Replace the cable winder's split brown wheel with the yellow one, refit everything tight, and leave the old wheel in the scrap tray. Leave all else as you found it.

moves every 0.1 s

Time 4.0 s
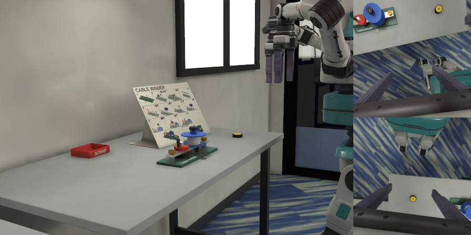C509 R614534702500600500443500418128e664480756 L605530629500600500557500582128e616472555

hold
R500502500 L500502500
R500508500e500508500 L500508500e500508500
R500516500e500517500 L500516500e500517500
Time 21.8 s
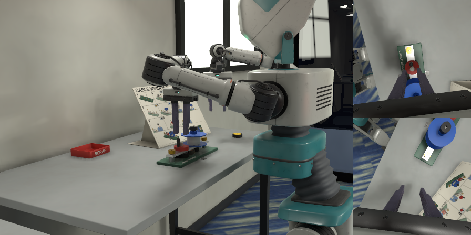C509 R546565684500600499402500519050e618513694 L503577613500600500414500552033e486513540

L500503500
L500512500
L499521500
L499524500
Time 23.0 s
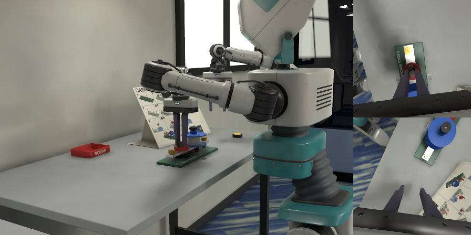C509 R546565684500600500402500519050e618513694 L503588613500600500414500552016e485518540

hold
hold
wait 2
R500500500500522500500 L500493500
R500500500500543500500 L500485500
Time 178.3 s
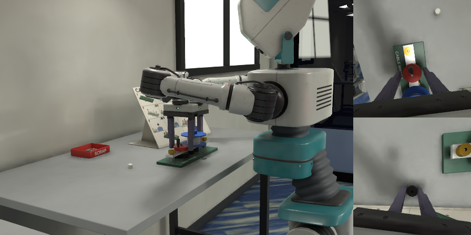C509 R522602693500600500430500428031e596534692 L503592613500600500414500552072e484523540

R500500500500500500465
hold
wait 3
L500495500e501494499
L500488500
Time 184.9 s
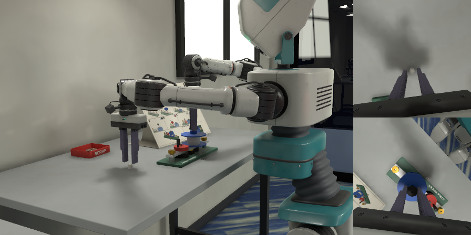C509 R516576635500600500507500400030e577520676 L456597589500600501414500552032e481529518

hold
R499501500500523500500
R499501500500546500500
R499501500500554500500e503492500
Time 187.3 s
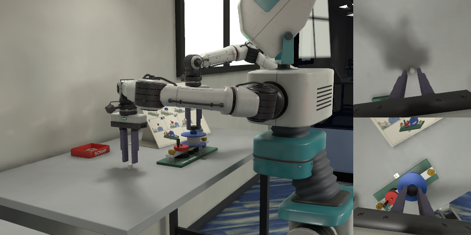C509 R516577635500600500598500518030e582499670 L456597589500600501414500552032e481529518

R499501501500555500500e501485489
R499501501500554500500
R499501501500551499500
R499501501500532500500
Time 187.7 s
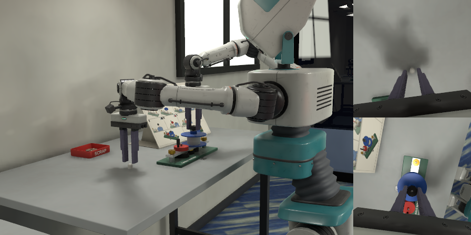C509 R516577635500600500583500445030e583493665 L456597589500600501414500552032e481529518

R499501501500511500500
hold
hold
R500500500500500500500
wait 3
R500500500500500500513
hold
hold
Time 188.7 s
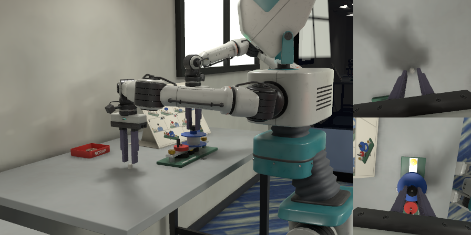C509 R516577635500600500581500441030e583492665 L456597589500600501414500552032e481529518

hold
hold
hold
R500500500500491500500
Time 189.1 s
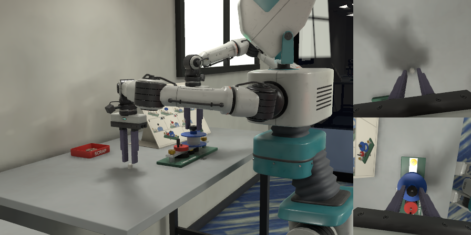C509 R516577635500600500582500442043e583492665 L456597589500600501414500552032e481529518

R500501501500471500500
R499501501500455500500
R500501500500449499500
R500500500500449500500
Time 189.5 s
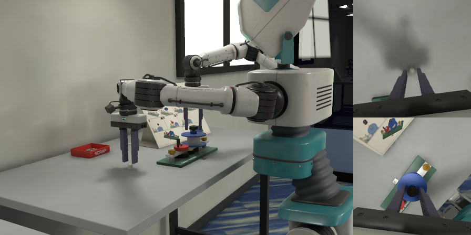C509 R516577635500600500600500506043e582497668 L456597589500600501414500552032e481529518

R500500500500449500500
R500500500500449500500
R500500500500449500500
R500500500500449500500
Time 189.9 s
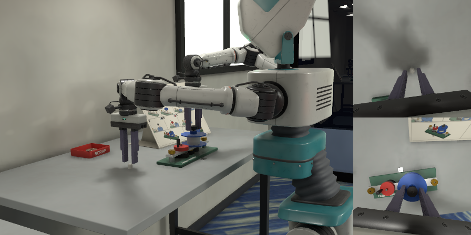C509 R516577635500600500574500567043e581502671 L456597589500600501414500552032e481529518

R500500500500448500500e499508504
R500500500500448500500
R500500500500449500500
R500500500500449500500
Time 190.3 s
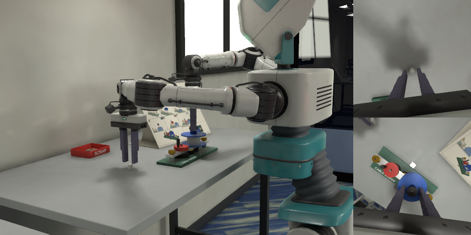C509 R516577635500600500504500600043e580507673 L456597589500600501414500552032e481529518

R500500501500449500500
R500500500500449500500
R500500499500449500500
R500500500500449500500e499506502
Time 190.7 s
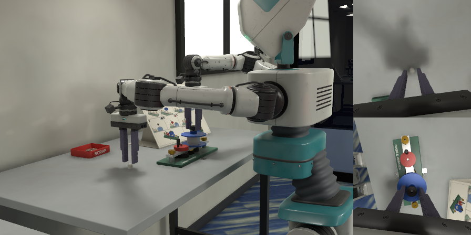C509 R516577635500600500426500567043e579511675 L456597589500600501414500552032e481529518

R500500500500449500500
R500500500500448500500
R500500500500448500500
R500500500500449500500
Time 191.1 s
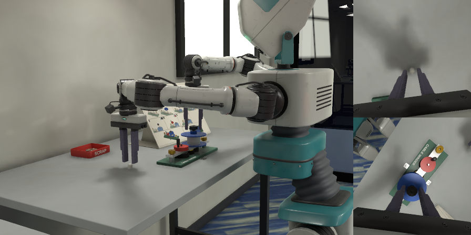C509 R516577635500600500400500494043e579515676 L456597589500600501414500552032e481529518

R500500500500449500500
R500500500500449499500e498504500
R500500500501449500500
R500500500500457500500
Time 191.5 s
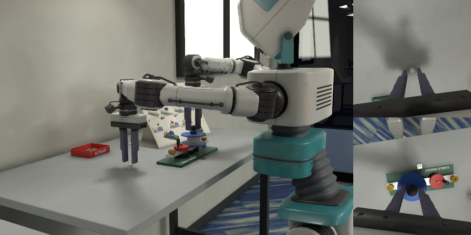C509 R516576635500600500432500427043e578517676 L456597589500600501414500552032e481529518

R500500500500477500500
R500501500500493500500
hold
R500500500500501500460
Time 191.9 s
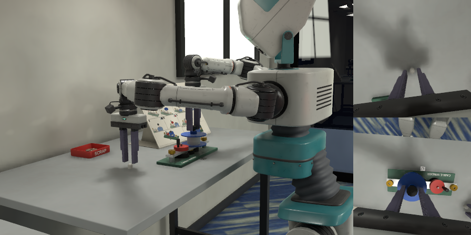C509 R516577635500600500442500419043e578518677 L456597589500600501414500552032e481529518

R500500500500501500460
R500500500500500500460
hold
R500500500500500500467
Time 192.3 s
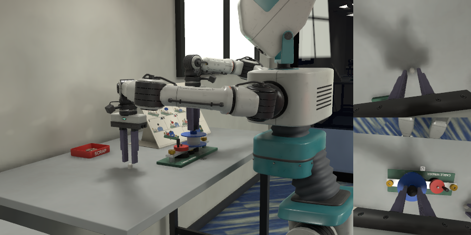C509 R516577635500600500442500419031e578518677 L456597589500600501414500552032e481529518

hold
R500500500500509500500
R500500500500529500500
R500500500500546500500
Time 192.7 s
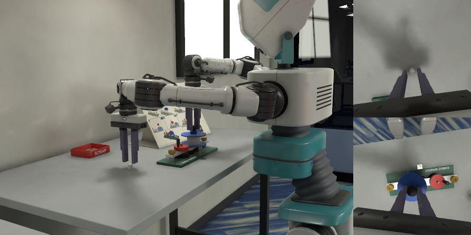C509 R516577635500600500420500439030e578518676 L456597589500600501414500552032e481529518

R500500500500553500500
R500500500500554500500e502490498
R499500500500553500500
R499500500500553500500
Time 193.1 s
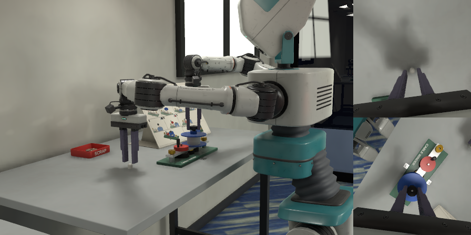C509 R516577635500600500401500516030e579514676 L456597589500600501414500552032e481529518

R499500500500553500500
R499500500500554500500
R499500500500554500500e502489496
R499500500500553500500
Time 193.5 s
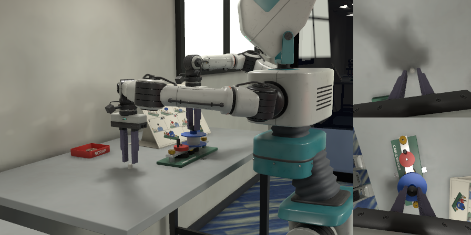C509 R516577635500600500436500577030e580510675 L456597589500600500414500552032e481529518

R499500500500553500500
R499500500500554500500
R498500500500554500500
R498500500500554500500
